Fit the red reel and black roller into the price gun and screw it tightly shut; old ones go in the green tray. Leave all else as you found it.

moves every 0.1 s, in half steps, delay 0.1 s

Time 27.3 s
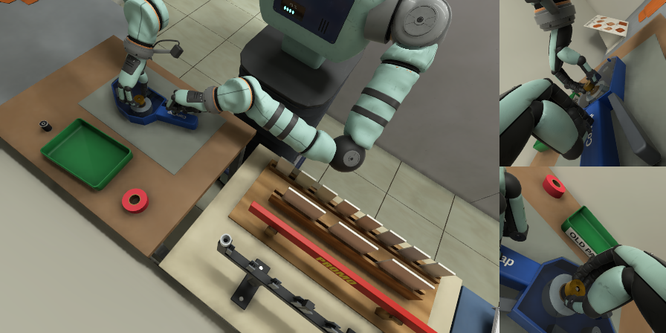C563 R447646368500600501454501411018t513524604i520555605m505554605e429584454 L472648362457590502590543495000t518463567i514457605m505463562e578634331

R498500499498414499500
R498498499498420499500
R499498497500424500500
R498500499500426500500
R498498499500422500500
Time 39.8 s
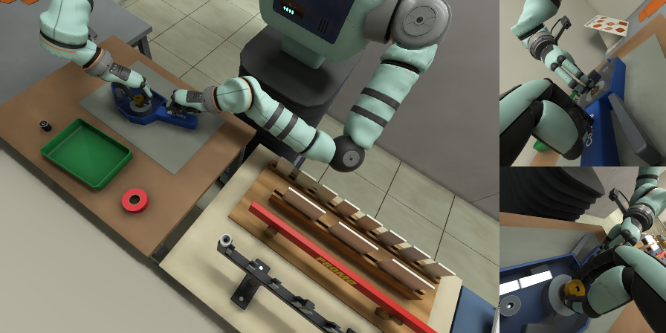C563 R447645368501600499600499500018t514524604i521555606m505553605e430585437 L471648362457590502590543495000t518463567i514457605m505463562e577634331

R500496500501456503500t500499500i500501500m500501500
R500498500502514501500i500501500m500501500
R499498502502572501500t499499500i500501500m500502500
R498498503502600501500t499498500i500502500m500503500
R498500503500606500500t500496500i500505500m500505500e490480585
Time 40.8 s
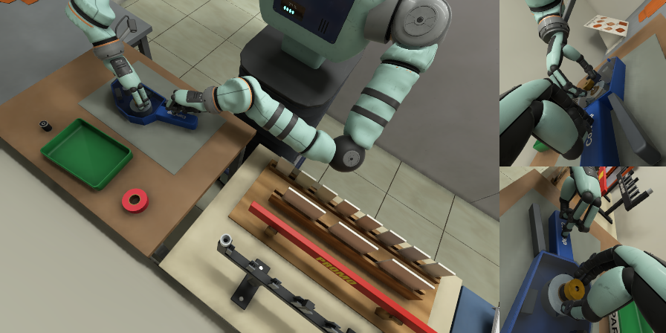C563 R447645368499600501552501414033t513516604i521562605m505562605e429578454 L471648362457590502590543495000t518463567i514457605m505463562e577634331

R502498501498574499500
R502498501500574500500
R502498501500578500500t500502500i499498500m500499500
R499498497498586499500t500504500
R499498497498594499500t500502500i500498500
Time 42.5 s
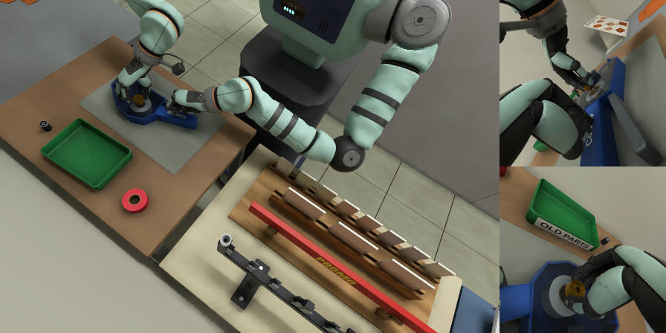C563 R447645368500600500412500453018t513524604i521553605m505555604e429580440 L471648362457590502590543495000t518463567i514457605m505463562e577634331

R497500501
hold
hold
R497500501500454500500
R496500502500410500500e499480578
R496500502498398499500 Li500502499
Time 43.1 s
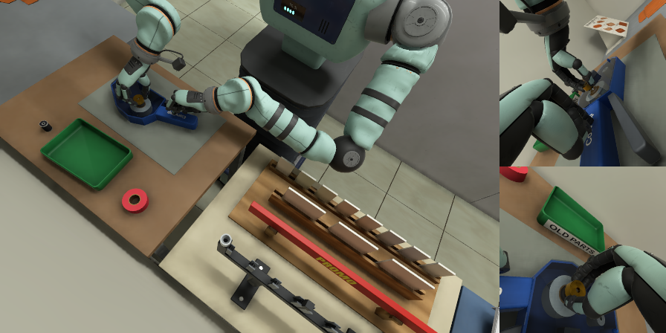C563 R447645368500600500426500433017t513524604i521553605m506554605e429580444 L471648362457590502590543495000t518463567i514457605m505463562e577634331

R497500501500398500500
R497500501500406500500
R496500500498414499500 L498518499
R496500500498420499500
R496500500500424500500
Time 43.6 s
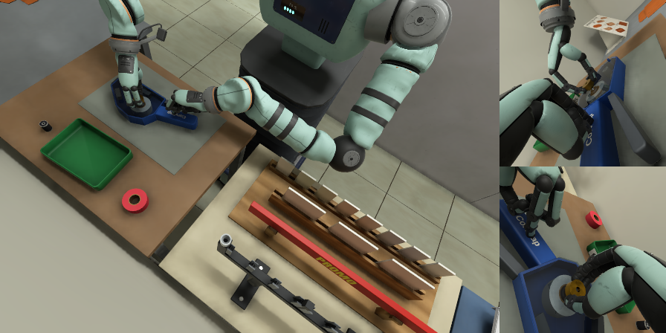C563 R447645368500600501505501400017t514524604i521553605m506555605e430573457 L471648362457590502590543495000t518463567i514457605m505463562e577634331

R494500499500424500500
R495500497498422499500
R497500498498416499500
R497500498498408499500
R499500497500400500500 Li501503499
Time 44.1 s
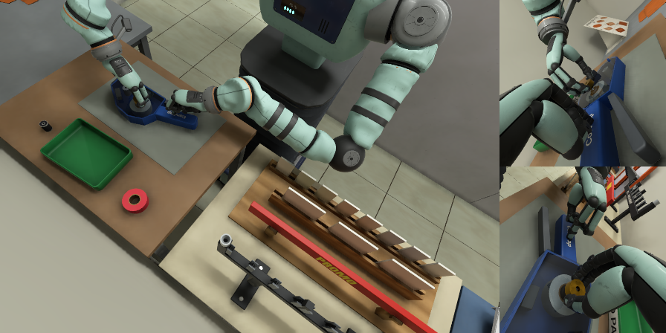C563 R447645368500600500567500426017t515524604i521554605m506555605e429578452 L471648362457590502590543495000t518463567i514457605m505463562e577634331

R499500497500396500500e503524419
R499500497500394500500
R499498497500398500500t499511497i498493498m499495498
R499498497500426500500t500504499i499497499m500498499 Li500502499
R501500498500466500500t500499500i500501500m500501500
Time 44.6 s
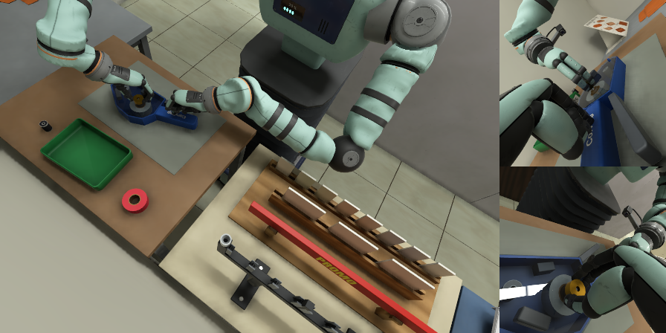C563 R447645368501600499598499520018t515524604i521554605m505555605e431584432 L471648362457590502590543495000t518463567i514457605m505463562e577634331

R500500500502528501500t500498500
R498500499502582501500t499498500i500502500m500502500e488490560
R499498502500602500500t499498500i500502500m500502500
R499496502498604499500t499495500i500506500m500505500
R497498501498602499500i499505500
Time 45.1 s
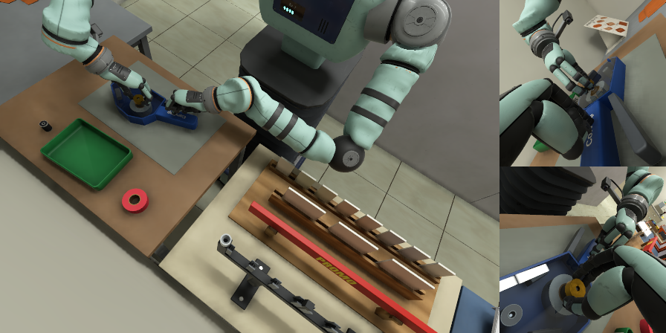C563 R447645368500600500595500468024t514521604i521558605m506558605e429583440 L471648362457590502590543495000t518463567i514457605m505463562e577634331

R498498499500598500500t499496500e501464566
R500498500500592500500
R500498500498584499500
R502498501498578499500
R502498501500574500500
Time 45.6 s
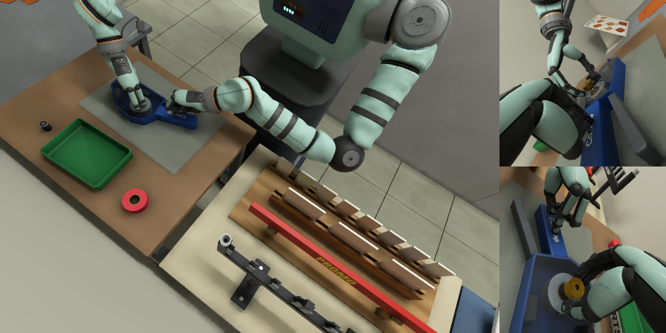C563 R446645368500600500535500406032t513517604i520562605m506562605e430574455 L471648362457590502590543495000t518463567i514457605m505463562e577634331

R502498501500574500500
R500498500500578500500t499502500i500498500m500498500
R498498499500588500500t500504500
R499498497497596501500t499501500i500498500
R499498497497600501500t500504500i500495500m500496500
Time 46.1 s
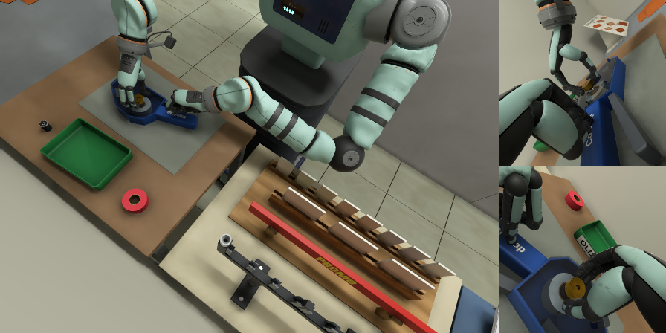C563 R447645369501600501460501408029t513519604i520561605m506560605e430574455 L471648362457590502590543495000t518463567i514457605m505463562e577634331

R501498498500598500500i500495500m500496500e498518425
R501496498502572501500i500495500m500496500
R500498500501534503500t500503500i500495500m500496500 Li500501499
R499500502502472501500t500499500i500498500m500498500
R499500502502420501500t500505499i499497499
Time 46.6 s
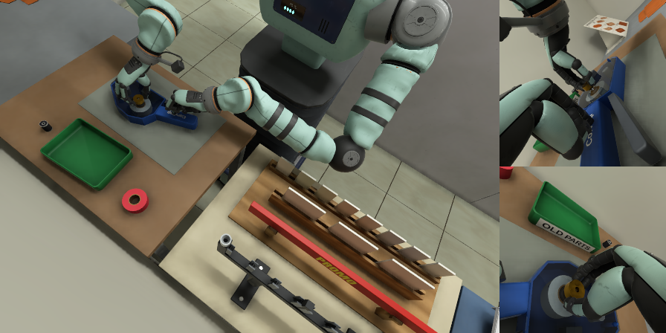C563 R447645368500600499416500445021t513522604i520555606m506555605e429578442 L471648362457590502590543495000t518463567i514457605m505463562e577634331

R499498502500402500500t501511497i499494498m500497498
R500498500500400500500t501515496i498492497m499494497
R498498499500404500500e505470535
R498498499498412499500i499491498m500493498
R498496499498420499500
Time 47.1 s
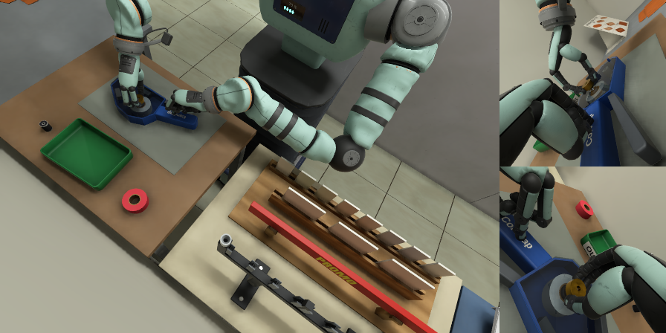C563 R447645368500600501491501400018t514524604i520555605m505555604e430573456 L471648362457590502590543495000t518463567i514457605m505463562e577634331

R496496500498426499500
R497498498500426500500t499513496
R497498498500422500500
R499496497498414499500
R499498497498408499500
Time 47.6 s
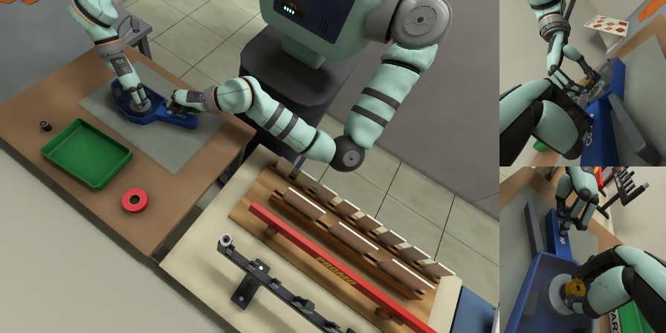C563 R447645368499600500560501420018t514524604i521555606m506555605e430574454 L471648362457590502590543495000t518463567i514457605m505463562e577634331

R499498497501402498500
R499496497500396500500e503526419
R499496497500394500500
R501496498500398500500t499510498i499493498m499494498
R501496498500426500500t500503499i499498499m500498499
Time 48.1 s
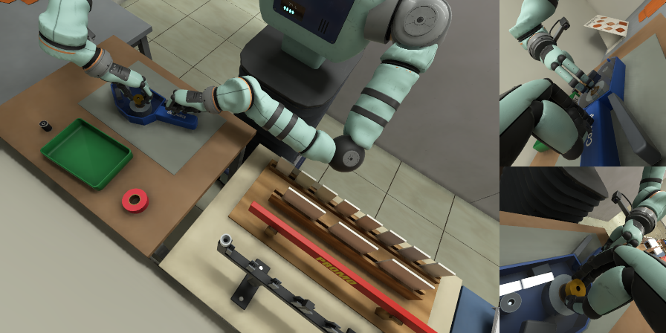C563 R447645368500600500600500504018t513524604i521554606m506555605e430583436 L471648362457590502590543495000t518463567i514457605m505463562e577634331

R498496499500466500500t500499500i500501500m500501500
R500498500500528500500i500501500e495492516
R500498500502582501500t500498500i500502500m500502500
R497498501502602501500t500498500i500502500m500502500
R497498501500606500500t500495500i500507500m500505500
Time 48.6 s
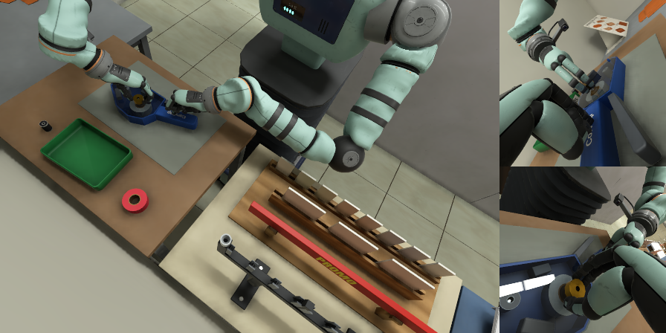C563 R447645368500600500599500488023t513522604i521557606m506557605e430582435 L471648362457590502590543495000t518463567i514457605m505463562e577634331

R499498502498604499500i499506500
R500498500498598499500i499504500e501464561
R500498500498590499500
R500498500498584499500i500499500m500501500
R500498500500578500500
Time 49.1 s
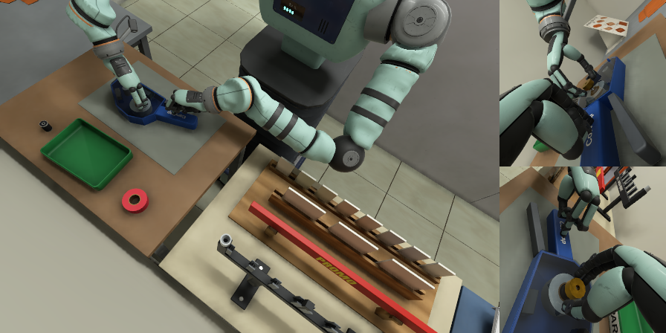C563 R446645368500600500549501413032t513517604i520563606m506562605e430574453 L471648362457590502590543495000t518463567i514457605m505463562e577634331

R502496501500574500500
R502498501500574500500
R501498498498576499500t500501501i500498500m500498500
R499498497498584499500t500503500i500497499
R498498499500592500500t500501501
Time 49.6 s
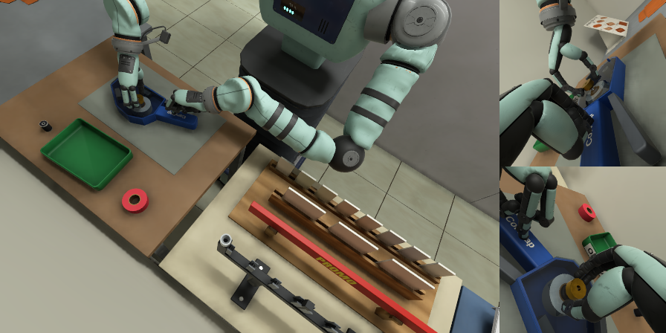C563 R447645369501600501479501402031t513517604i520561606m506561605e430571456 L471648362457590502590543495000t518463567i514457605m505463562e577634331

R499496497499600502500t499505500i500494500m500495500
R499498497499602502500i500496500m500495500
R501498498499576502500t500505500i500496500m500495500
R500498500502542501500t500505500i500496500m500495500e503498455
R499498502502520501500t501505499i500498500m500498499
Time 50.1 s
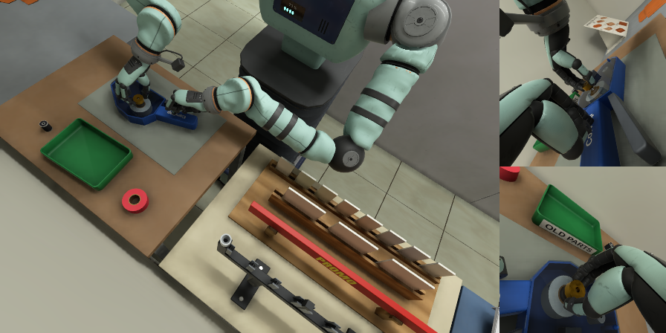C563 R447645368500600499415500448021t512522605i520555605m506556605e429577442 L471648362457590502590543495000t518463567i514457605m505463562e577634331

Rt501510497i499496499m500497498
Rt502514495i499494497m499495497
Ri499493498
R498498499500494500500t502515496i499492498m500494498
R498498499501460498500
R498498499501418498500t503516496i498491498
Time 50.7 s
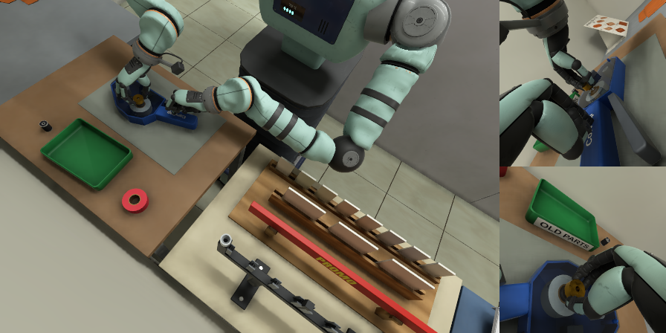C563 R447645368500600499413500451018t512524604i520554605m505553604e429576440 L471648362457590502590543495000t518463567i514457605m505463562e577634331

R498498499500400500500
R500498500500400500500
R500500500500406500500t501516495i499491497
R500500500498412499500e505472512 L498520499
R500498500498420499500
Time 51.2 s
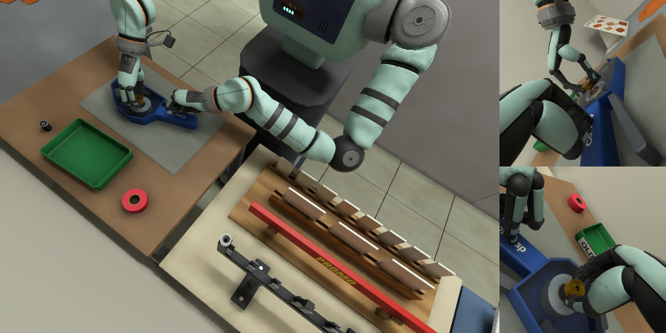C563 R447645368500600501480501402017t513524604i520555606m506553604e430572456 L471648362457590502590543495000t518463567i514457605m505463562e577634331

R498498499498426499500
R498498499500426500500
R498498499500422500500
R501498498500414500500
R501498498498408499500
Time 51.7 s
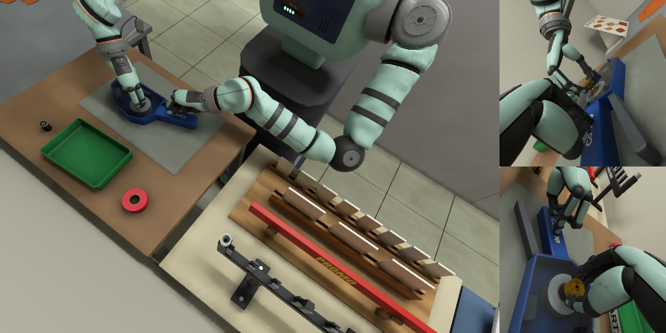C563 R446645368500600500552500414017t513525604i521555605m506554605e430572453 L471648362457590502590543495000t518463567i514457605m505463562e577634331

R500498500500402500500
R501498498500396500500
R501498498500394500500e509520413
R500498500499396502500t501512497i498491498m499495499
R500498500501422503500t500505499i499497499m500498499
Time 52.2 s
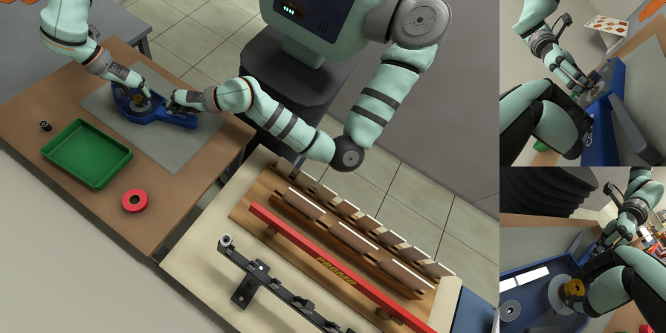C563 R447645368501600499600499492017t513525604i521555605m506554605e430581436 L471648362457590502590543495000t518463567i514458605m505463562e577634331

R500498500502462504500t500499500i500501500m500501500
R499498502502522501500t500499500 L500520500
R499498502502578501500t500498500i500502500m500502500
R499500502500602500500t500498500i500502500m500502500e486482580
R498500503500608500500t500495500i500505500m500505500
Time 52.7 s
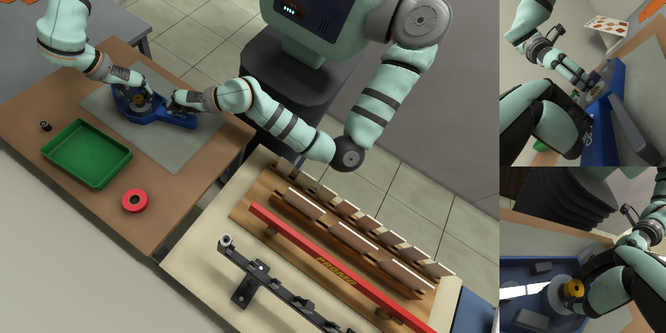C563 R447645368500600500600500500022t512522605i520557606m505556605e430582434 L471648362457590502590543495000t518463567i514457605m505463562e577634331

R499498502500606500500t500495500m500507500
R498496499498598499500m500505500
R499498502498592499500
R499500502500586500500e506458534
R500498500498578499500
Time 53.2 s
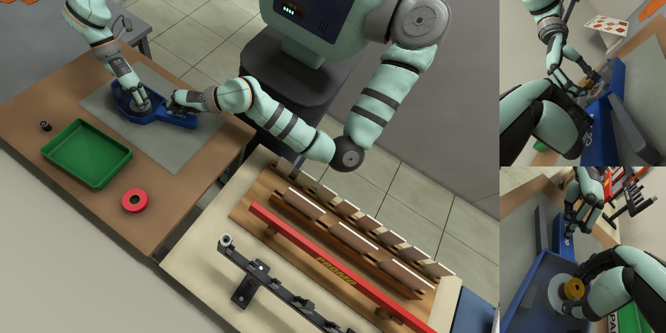C563 R446645368499600500557501418033t512517605i520562606m506562605e430574453 L471648362457590502590543495000t518463567i514457605m505463562e577634331

R503496499498572499500
R504498500501572498500
R500498500500576500500t500502500i500498500m500499500
R498498499499584502500m500498500
R499496497497592501500t500503500i500497500m500499500
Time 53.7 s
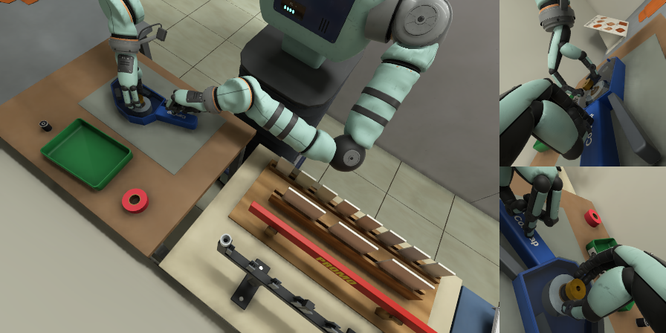C563 R447645369500600501489501401033t512517605i520562606m506562605e430569455 L471648362457590502590543495000t518463567i514457605m505463562e577634331

R499498497498600499500t500505500i500493500m500495500e494520446
R498498499500602500500t500505500
R501498498501578503500t500505500i499494500m500495500
R501498498501544503500t501500500m500495500 Li501502499
R500498500502486501500m500495500
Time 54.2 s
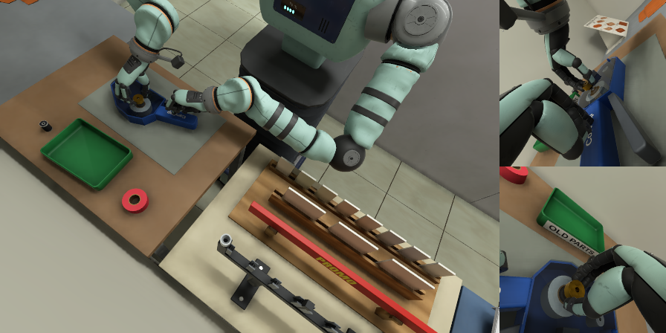C563 R447645368501600499417500444022t512522605i520555606m505557605e430574442 L471648362457590502590543495000t518463567i514457605m505463562e577634331

R499500502500428500500t501506498i499495498m500499499e499486557
R498500503500402500500t501514496i499493497m500497498 Li500503499
R499498502500398500500t500518494i499491497m500496497
R497498501500404500500t499516495m500495498
R497498501501412498500t499515496
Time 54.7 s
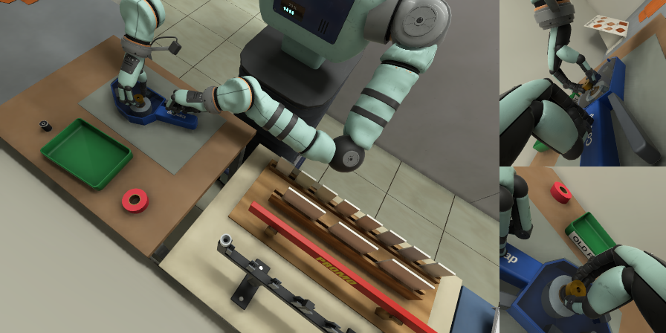C563 R447645368500600500462500408018t514524604i520553605m506555604e430571453 L471648362457590502590543495000t518463567i514457605m505463562e577634331

R497496498498420499500m499494498
R495496497498428499500
R495496497500428500500
R497496498497424501500
R498496496497418498500 Li501504498
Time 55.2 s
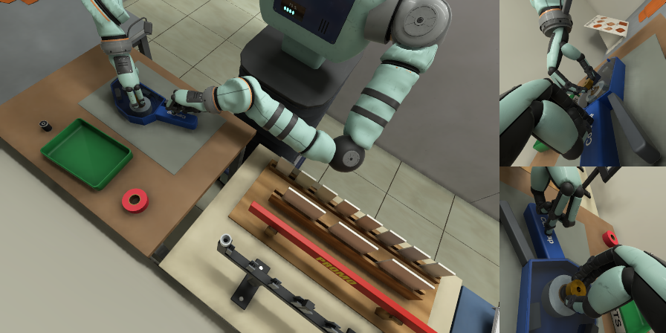C563 R447645368500600501536501407017t513524604i520554606m505555604e430569454 L471648362457590502590543495000t518463567i514456605m505463562e577634331

R498496496498412499500
R498496496498404499500
R499498495500398500500e501528422
R500498496500394500500
R500496496500394500500
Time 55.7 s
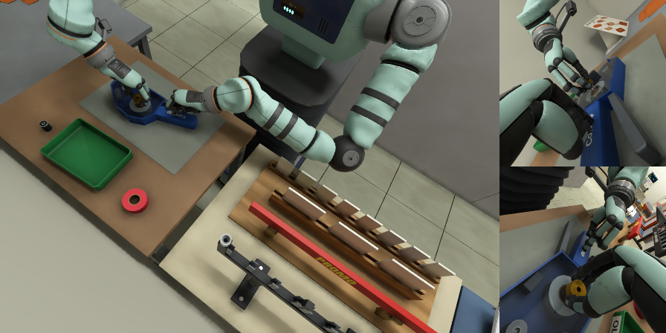C563 R447645368500600500595500467017t513524604i520553606m505555605e429578441 L471648362457590502590543495000t518463567i514457605m505463562e577634331

R500496496498418499500
R500496496500450500500
R500492496500476500500e507492476
R502484497t499514496
R501480498500498500500
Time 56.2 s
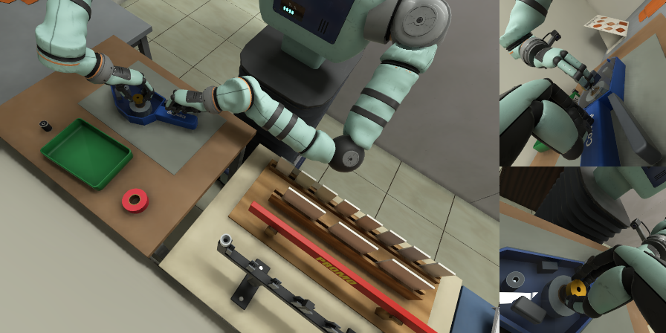C563 R447644368500600500595500530017t513524604i520554606m505555605e432581427 L471648362457590502590543495000t518463567i514457605m505463562e577634331

R501480498
R501486498t500513496
Rt501509497i499494498m500496498
hold
hold
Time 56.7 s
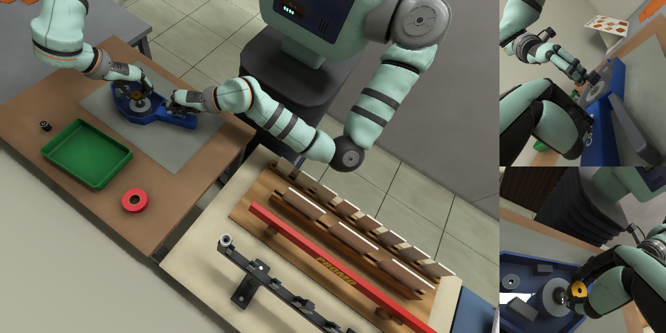C563 R447641368500600500595500531017t510524604i520552605m505555605e432579427 L471648362457590502590543495000t518463567i514457605m505463562e577634331

R501496498t502510498
R501492498500506500500e499506506
R500494500500540500500e493506533
R499498502500578500500
R499498502500592500500t503512497m500495499
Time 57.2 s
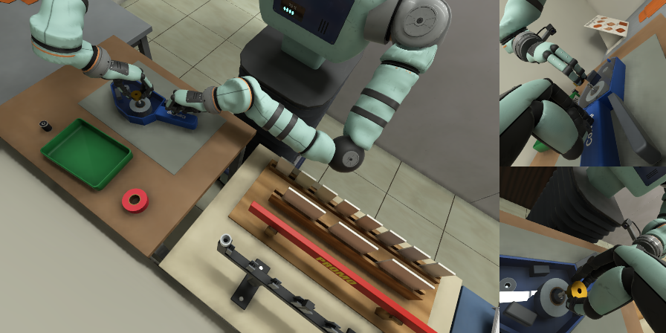C563 R447640368500600500598500518018t510523604i520552605m505555604e431579430 L471648362457590502590544495000t518463567i514457605m505463562e577634331

R499498502498594499500t503514496i499493498
R498496499498592499500t503516495m500494498e497474572
R497498501498590499500 Li500503499
R499498502498584499500i498491497m500493497
R500498500498578499500
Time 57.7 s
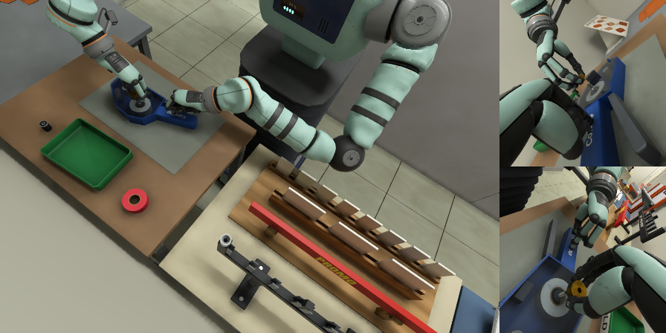C563 R446640368500600500577500436017t511524604i521552605m505555605e429574449 L471648362457590502590543495000t518463567i514457605m505463562e577634331

R500498500500572500500
R500498500500568500500
R500498500498566499500
R502498501499564497500
R500498500501568498500
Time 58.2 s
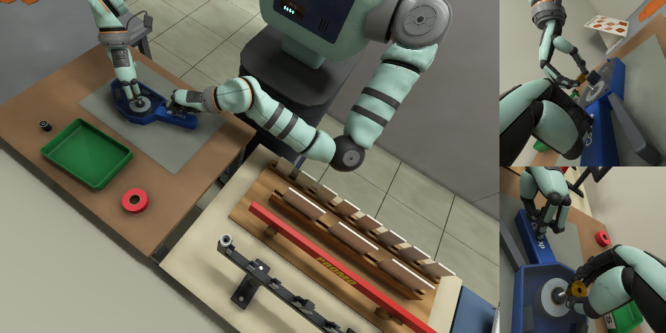C563 R447640368500600500518500402017t511524604i520552605m505555604e431567457 L471648362457590502590543495000t518463567i514457605m505463562e577634331

R499496497500570500500
R499496497497554501500
R497496498499534502500t504515496e496502486
R490498501500520500500t503513497i498492498m500494498
R478500501500514500500t503510498i499493498m500495499
